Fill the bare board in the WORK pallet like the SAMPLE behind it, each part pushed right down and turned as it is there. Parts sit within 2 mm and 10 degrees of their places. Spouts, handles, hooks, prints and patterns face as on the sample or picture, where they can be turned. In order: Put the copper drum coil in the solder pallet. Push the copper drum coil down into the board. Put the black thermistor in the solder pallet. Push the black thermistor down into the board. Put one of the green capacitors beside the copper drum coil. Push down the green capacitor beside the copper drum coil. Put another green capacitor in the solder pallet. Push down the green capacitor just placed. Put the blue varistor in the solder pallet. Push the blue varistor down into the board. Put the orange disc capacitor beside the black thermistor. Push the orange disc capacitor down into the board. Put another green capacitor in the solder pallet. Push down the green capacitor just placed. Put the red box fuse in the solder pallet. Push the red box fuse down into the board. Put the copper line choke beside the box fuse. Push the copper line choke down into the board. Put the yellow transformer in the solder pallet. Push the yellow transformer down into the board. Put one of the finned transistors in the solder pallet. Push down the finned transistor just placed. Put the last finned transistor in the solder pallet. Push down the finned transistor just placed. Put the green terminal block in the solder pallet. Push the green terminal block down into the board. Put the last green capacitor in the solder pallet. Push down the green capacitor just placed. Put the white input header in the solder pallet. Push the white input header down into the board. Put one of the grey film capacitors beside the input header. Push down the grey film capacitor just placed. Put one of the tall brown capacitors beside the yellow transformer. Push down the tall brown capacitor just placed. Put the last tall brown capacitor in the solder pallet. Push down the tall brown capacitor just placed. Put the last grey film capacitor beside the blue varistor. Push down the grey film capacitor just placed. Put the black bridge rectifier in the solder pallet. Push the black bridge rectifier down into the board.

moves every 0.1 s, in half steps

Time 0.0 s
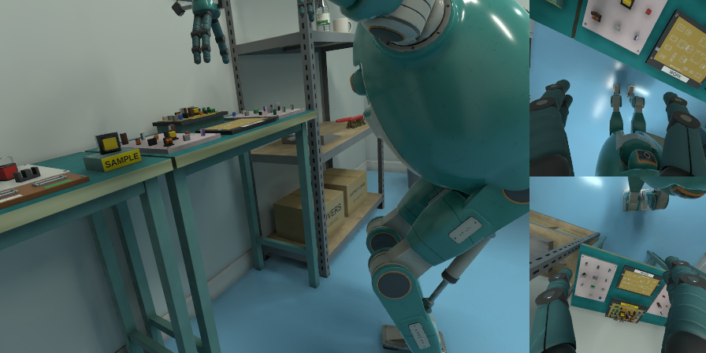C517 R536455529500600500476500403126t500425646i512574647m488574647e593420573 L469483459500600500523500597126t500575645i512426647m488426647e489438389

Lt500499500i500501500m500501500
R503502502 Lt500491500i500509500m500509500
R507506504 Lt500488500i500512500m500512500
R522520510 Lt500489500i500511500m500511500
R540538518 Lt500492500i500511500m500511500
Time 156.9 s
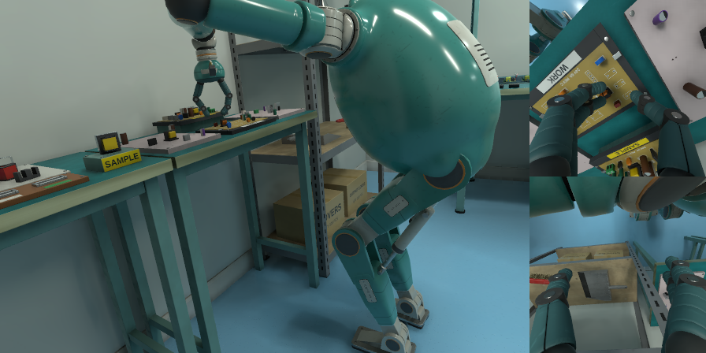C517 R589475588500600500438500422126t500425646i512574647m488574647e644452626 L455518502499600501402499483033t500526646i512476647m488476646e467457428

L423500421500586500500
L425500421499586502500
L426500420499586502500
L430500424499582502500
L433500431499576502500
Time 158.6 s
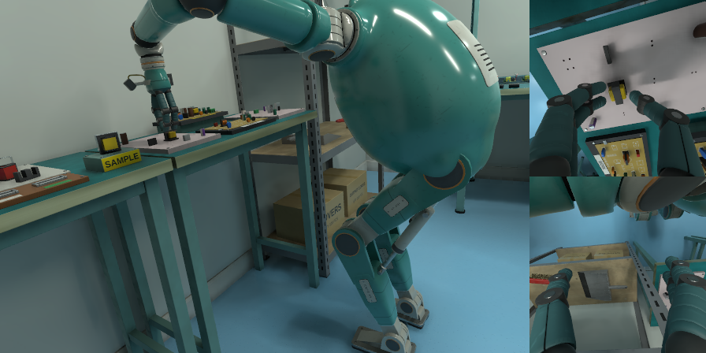C517 R589475588500600501438500422126t500425646i512574647m488574647e644452626 L427521473500600501438499578032t500525645i512476647m488476646e475457415

L500524500
L501520498
L500514500
L500508500
hold
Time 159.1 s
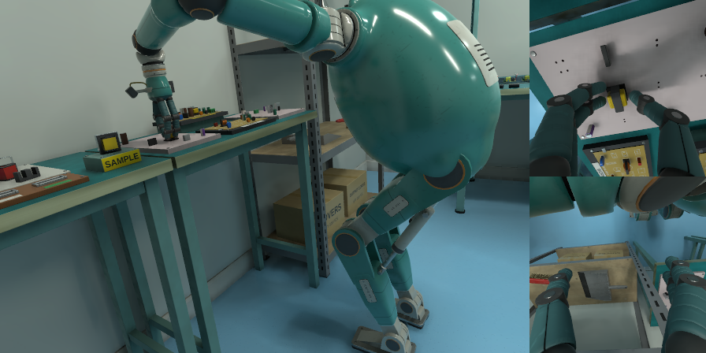C517 R589475588500600501438500422126t500425646i512574647m488574647e644452626 L427526473500600501438499578032t500525645i512476647m488476646e475457416

L500500500
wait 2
Lt500494500m500505501
hold
Lm500505501
Lm500506500
Lt500498500m500507500
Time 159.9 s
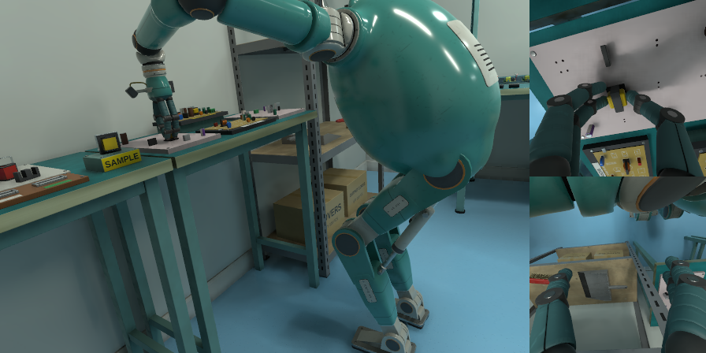C517 R589475588500600501438500422126t500425646i512574647m488574647e644452626 L427526473500600501438499578025t500520645i512476647m488481648e475457416

Lm500507499
Lt500496500m500508499
Lt500495499
Lt500494499
Lt500493498m500507498
Lt500493497
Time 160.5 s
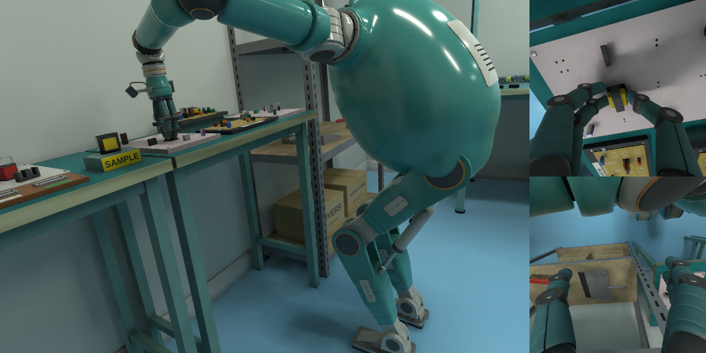C517 R589475588500600501438500422126t500425646i512574647m488574647e644452626 L427526473500600501438499578023t500519646i512476647m488482649e475457416

L500502500
hold
hold
L500492500
L502480501
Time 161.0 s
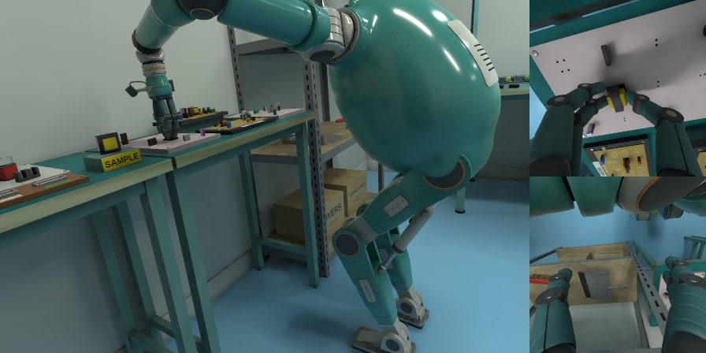C517 R589475588500600501438500422126t500425646i512574647m488574647e644452626 L427525473500600501438499578022t500518645i512476647m488482649e475457416

L506468506
L514462517
L533466539498502499500
L553476561
L572488581
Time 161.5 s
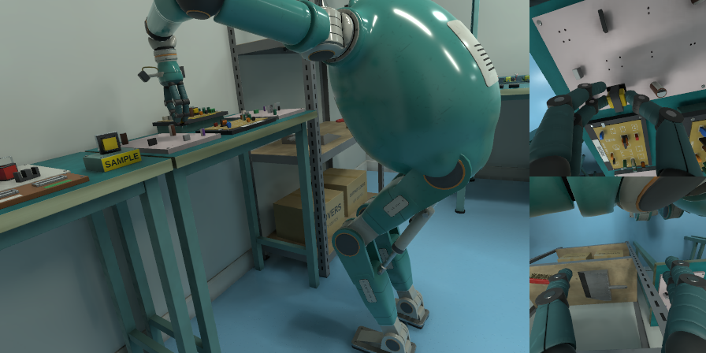C517 R589475588500600501438500422126t500425646i512574647m488574647e644452626 L436517483500600500438500579022t500518645i512476647m488481649e474457417

L582496591501502498500
L588500597
L586500596499502497500e460500564
L585500598499502497500e457502572
L583500594501502498500e460504581
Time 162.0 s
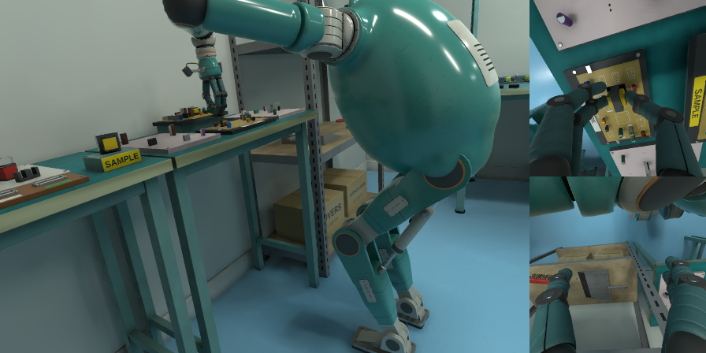C517 R589475588500600501438500422126t500425646i512574647m488574647e644451626 L459517509501600500440501580022t500518645i512476647m488481649e464458432

L577508584
L563512572501502498500
L543518549
L522520526501500498500
L508518507
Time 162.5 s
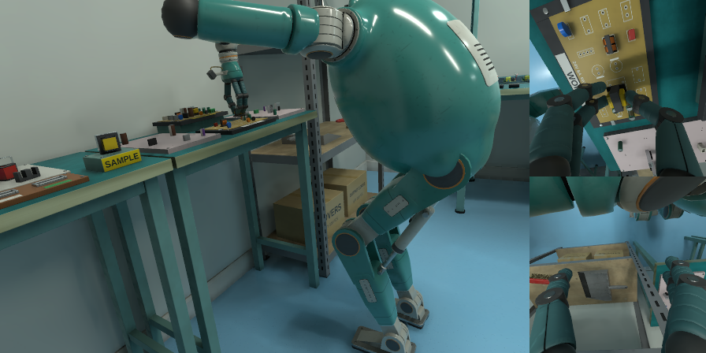C517 R589476588500600501438500422126t500425646i512574647m488574647e644451626 L471520523502600500441501581022t500518645i512476647m488481649e457460449

L502514501
L500508500
hold
hold
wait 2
L498504499
